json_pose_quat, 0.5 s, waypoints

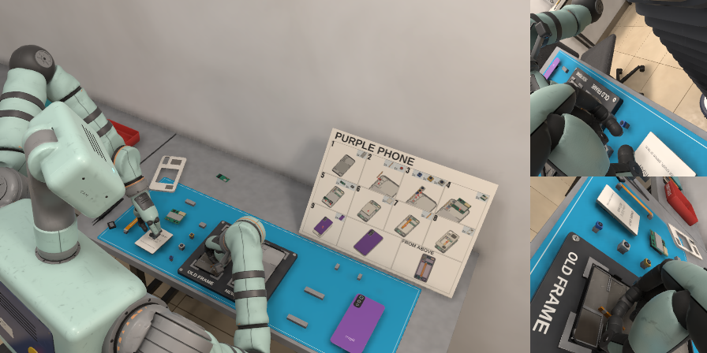R 418 5 11, 0 -1 -100, 16 99 -1, 0, tips 15 33 90, 16 44 91, 6 37 60. L 350 171 59, 0 0 -100, 7 100 0, 6, tips 15 -27 91, 15 -53 92, 5 -37 62. Base. Camera -193 -598 1053, 60 46 -66, 63 -77 4
{"right": {"position": [0.418, 0.005, 0.011], "rotation": [0.000, 0.080, 0.997, -0.004], "gripper": 0.000, "thumb": [0.015, 0.033, 0.090], "index": [0.016, 0.044, 0.091], "middle": [0.006, 0.037, 0.060]}, "left": {"position": [0.350, 0.171, 0.059], "rotation": [0.000, 0.036, 0.999, 0.000], "gripper": 0.006, "thumb": [0.015, -0.027, 0.091], "index": [0.015, -0.053, 0.092], "middle": [0.005, -0.037, 0.062]}, "base": [0.000, 0.000, 0.000]}

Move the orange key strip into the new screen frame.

{"right": {"position": [0.446, -0.007, 0.037], "rotation": [0.002, 0.051, 0.999, 0.002], "thumb": [0.016, 0.037, 0.088], "index": [0.017, 0.040, 0.089], "middle": [0.006, 0.037, 0.054]}, "left": {"index": [0.015, -0.053, 0.093]}}
